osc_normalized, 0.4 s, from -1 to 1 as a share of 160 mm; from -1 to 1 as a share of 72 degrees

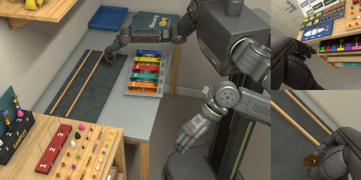R 467 -511 898, 1 0 -100, 87 -49 0, 10, tips 13 24 104, 13 56 105, 5 37 56, -8 34 51, -17 33 46. L 381 389 1194, 0 0 -100, -99 -17 0, 81, tips 13 10 103, 18 -89 104, 3 -90 105, -11 -90 102, -24 -88 86. Base. Camera 698 927 1963, -19 -72 -67, -96 27 -2

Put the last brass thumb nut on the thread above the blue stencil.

[-0.415, -0.035, 0.051, 0.004, 0.002, 0.316, 1.00, 0.000, 0.000, 0.000, 0.000, 0.000, 0.000, 0.000, 0.000, -0.009, 0.001, -0.001, -0.013, 0.001, 0.000, -0.007, -0.002, -0.002, 0.001, 0.000, 0.000, 0.000, -1.00, 0.000, 0.000, 0.000, 0.000, 0.000, 0.000, 0.000, 0.000, 0.000, 0.000, 0.000, 0.000, 0.000, 0.000, 0.000, 0.000, 0.000, 0.000]
